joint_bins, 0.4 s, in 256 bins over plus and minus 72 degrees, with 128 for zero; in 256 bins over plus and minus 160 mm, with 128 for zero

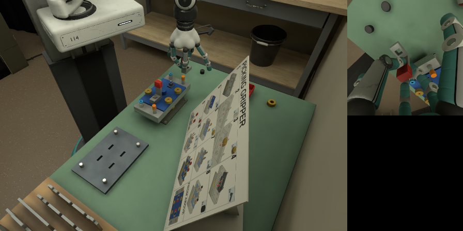R joints -47 23 131 -1 26 117, 323 281 99, 0 -1 -100, 35 -94 1, 5, tips 0 -11 146, 92 -30 143, 6 8 147, -7 8 147, -89 -29 145. Torso joints 775. Base. Camera 938 -186 636, -57 38 -73, 57 82 -2

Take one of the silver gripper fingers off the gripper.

122 138 124 128 122 134 0 128 128 128 127 128 129 128 128 128 128 128 128 128 128 128 128 128 128 128
